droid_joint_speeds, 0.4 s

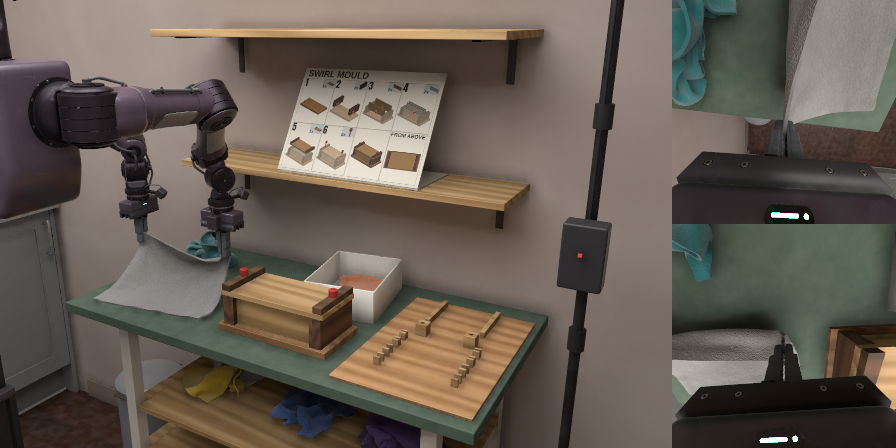R joints 90 7 -128 60 -56 18 -32, 578 -93 993, 0 0 -100, 0 -100 0, 3. L joints 88 22 -126 58 -56 17 -137, 596 227 980, 0 0 -100, -100 -1 0, 3. Torso joints 933. Base. Camera -702 -1145 1588, 84 46 -30, 48 -88 0

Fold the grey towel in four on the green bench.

[-0.12, -0.05, 0.12, -0.25, -0.11, -0.02, -0.19, 1.00, -0.07, -0.18, -0.06, -0.36, 0.00, 0.18, -0.10, 1.00, -0.004, 0.000, 0.000, 0.000]
